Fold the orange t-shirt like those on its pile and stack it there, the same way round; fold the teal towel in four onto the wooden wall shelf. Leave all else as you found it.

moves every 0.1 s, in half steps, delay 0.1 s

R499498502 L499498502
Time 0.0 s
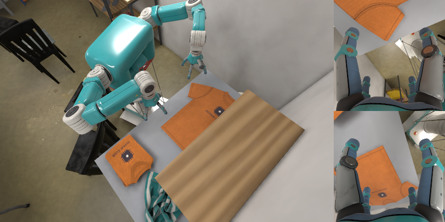C565 R470680340501600501545499589126t500427623i572500623m500572623r428500623e405639309 L526690408500600501454501411126t500573623i573500623m500427623r427500623e529646479

B505500500
B517500500
B531500500
R505500496 L505500496 B544500500
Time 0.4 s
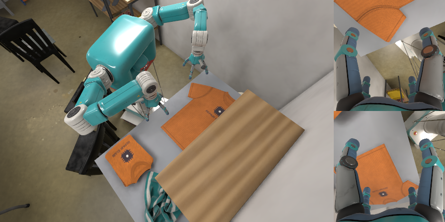C565 R476680337501600501545499589126t500427623i572500623m500572623r428500623e412639305 L532690405500600501454501411126t500573623i573500623m500427623r427500623e535646476

B552500500
B554500500
B551500500
B544500500
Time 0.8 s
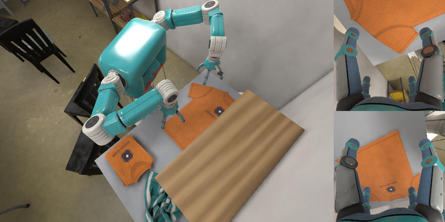C565 R494680328500600501545499589126t500427623i572500623m500572623r428500623e427639298 L550690396500600501454501411126t500573623i573500623m500427623r427500623e550646468

B531500500
B515500499
B505500492
B501500478
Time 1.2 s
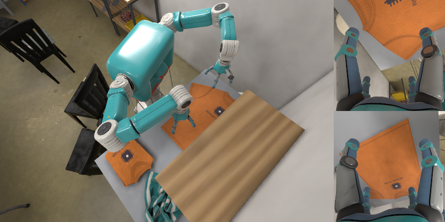C565 R502680323500600501546499589126t500427623i572500623m500572623r428500623e438639292 L559690390500600501453501412126t500573623i573500623m500427623r427500623e562646462

B500500461
R499500497 L501500496 B499499447
R497498498 B499497438
L498498499 B500495433
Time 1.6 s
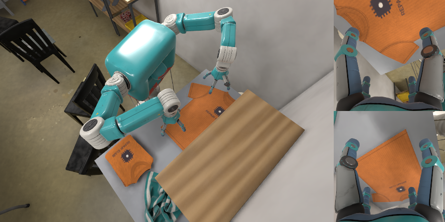C565 R488680318501600501558499582126t500427623i572500623m500572623r428500623e419639296 L553690376500600501441501419126t500573623i573500623m500427623r427500623e566646446

B500493433
B500490438
B500488448
B499485461
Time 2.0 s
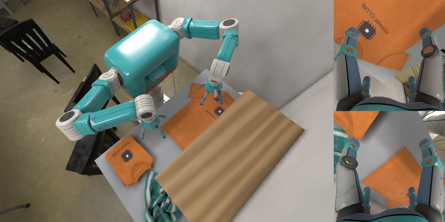C565 R469680313501600501571499570126t500427623i572500623m500572623r428500623e401639302 L543690360500600501428501430126t500573623i573500623m500427623r427500623e569646429

B499483478
hold
R498496503 L498496503
L499496504
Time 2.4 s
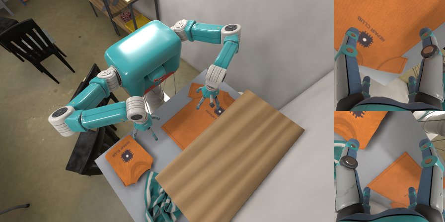C565 R463680312501600501575499566126t500427623i572500623m500572623r428500623e392639307 L540690354500600501424501435126t500573623i573500623m500427623r427500623e569646420

R502498501
hold
hold
B500500500
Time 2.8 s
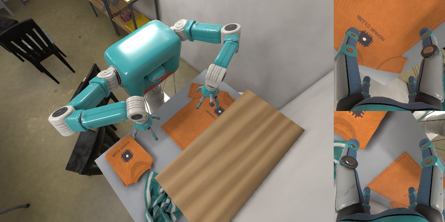C565 R463680313501600501575499566126t500427623i572500623m500572623r428500623e392639307 L540690355500600501424501435126t500573623i573500623m500427623r427500623e569646421

Ri503500499r497500499
Ri510500495r490500495
Ri517500491r483500491
Ri513500492r487500492
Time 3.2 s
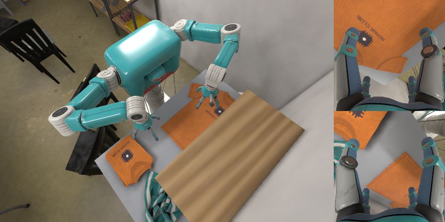C565 R463680313501600501575499566126t500427623i578500621m500572623r422500621e392639307 L540690355500600501424501435126t500573623i573500623m500427623r427500623e569646421

Ri511500492r489500492
Ri508500493r492500493
Ri508500494r492500494
hold
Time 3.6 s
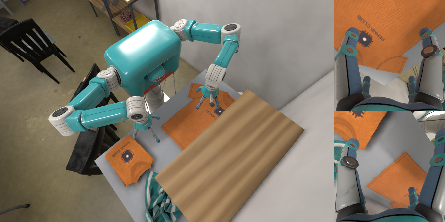C565 R463680313501600501575499566126t500427623i594500610m500572623r406500610e392639307 L540690355500600501424501435126t500573623i573500623m500427623r427500623e569646421

hold
Li502500499r498500499
Li509500496r491500496
Li514500492r486500492
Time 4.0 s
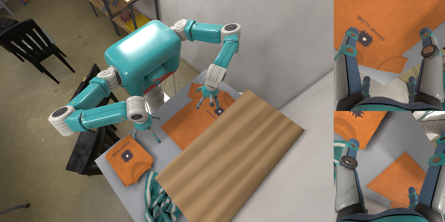C565 R463680313501600501575499566126t500427623i596500608m500572623r404500608e392639307 L540690355500600501424501435126t500573623i575500622m500427623r425500622e569646421

Li515500491r485500491
Li513500491r487500491
Li511500492r489500492
hold
